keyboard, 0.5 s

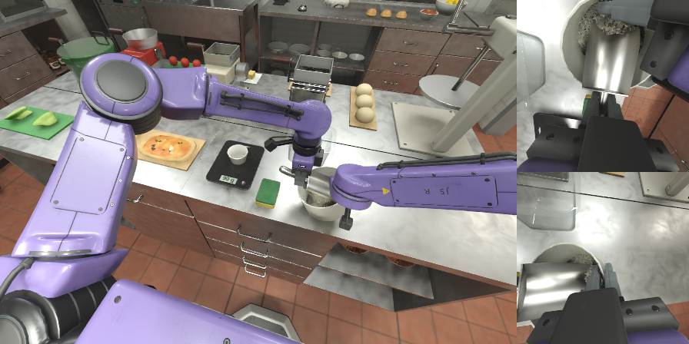R 259 487 340, 35 76 54, 93 -31 -18, 11. L 123 486 363, 5 100 -2, -25 -1 -97, 17. Camera 613, 0 78 62, 100 0 0

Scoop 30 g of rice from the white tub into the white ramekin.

R> d6 f21 s1 i2 j8 x11 L> a38 r2 w10 k2 l8 x17
